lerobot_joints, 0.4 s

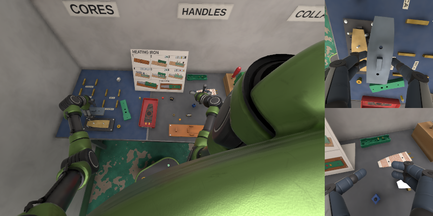R joints 54 -10 95 59 -63 36, 443 -528 117, 60 -51 -62, -63 -78 3, 51, tips 0 -35 132, 12 34 134, -12 34 134. L joints 0 24 63 24 -55 141, 669 190 95, -1 0 -100, 86 -51 -1, 50, tips 0 35 145, 12 -32 146, -12 -33 146. Torso joints 750. Base. Head -28 63. Camera 89 -30 945, 39 -21 -89, -48 -88 0
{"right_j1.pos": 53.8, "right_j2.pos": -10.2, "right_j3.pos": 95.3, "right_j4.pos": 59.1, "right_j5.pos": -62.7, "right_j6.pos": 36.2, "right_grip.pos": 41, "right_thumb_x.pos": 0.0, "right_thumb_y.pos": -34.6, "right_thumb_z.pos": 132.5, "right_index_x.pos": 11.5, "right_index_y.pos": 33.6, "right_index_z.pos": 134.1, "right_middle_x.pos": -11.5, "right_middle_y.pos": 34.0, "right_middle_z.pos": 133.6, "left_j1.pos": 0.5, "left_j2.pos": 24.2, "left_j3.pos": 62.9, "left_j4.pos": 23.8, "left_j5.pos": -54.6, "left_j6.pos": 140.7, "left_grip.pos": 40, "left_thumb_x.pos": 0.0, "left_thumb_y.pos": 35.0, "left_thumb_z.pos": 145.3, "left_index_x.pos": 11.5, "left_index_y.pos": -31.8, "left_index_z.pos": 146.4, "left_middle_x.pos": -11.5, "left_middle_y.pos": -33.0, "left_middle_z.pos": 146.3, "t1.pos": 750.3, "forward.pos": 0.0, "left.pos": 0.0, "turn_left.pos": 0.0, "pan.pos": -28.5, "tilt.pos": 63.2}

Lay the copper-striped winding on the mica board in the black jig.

{"right_j1.pos": 53.8, "right_j2.pos": 0.4, "right_j3.pos": 89.5, "right_j4.pos": 51.0, "right_j5.pos": -56.9, "right_j6.pos": 85.5, "right_grip.pos": 42, "right_thumb_x.pos": 0.0, "right_thumb_y.pos": -35.4, "right_thumb_z.pos": 132.6, "right_index_x.pos": 11.5, "right_index_y.pos": 33.4, "right_index_z.pos": 134.3, "right_middle_x.pos": -11.5, "right_middle_y.pos": 34.6, "right_middle_z.pos": 133.3, "left_j1.pos": 0.4, "left_j2.pos": 24.2, "left_j3.pos": 63.1, "left_j4.pos": 23.7, "left_j5.pos": -54.7, "left_j6.pos": 140.8, "left_grip.pos": 28, "left_thumb_x.pos": 0.0, "left_thumb_y.pos": 25.1, "left_thumb_z.pos": 143.2, "left_index_x.pos": 11.5, "left_index_y.pos": -24.6, "left_index_z.pos": 144.8, "left_middle_x.pos": -11.5, "left_middle_y.pos": -25.2, "left_middle_z.pos": 145.1, "t1.pos": 750.4, "forward.pos": 0.0, "left.pos": 0.0, "turn_left.pos": 0.0, "pan.pos": -28.4, "tilt.pos": 63.2}
